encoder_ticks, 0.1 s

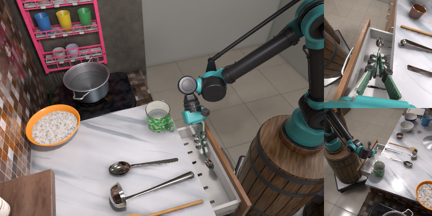R joints -26 25 135 44 105 75, 584 328 168, -53 49 -69, 68 73 0, 6. Camera 473 882 1000, 31 -60 -74, -89 -46 -1
1757,2328,3588,2550,3245,2897,6

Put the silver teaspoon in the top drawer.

1758,2380,3668,2538,3270,2897,0
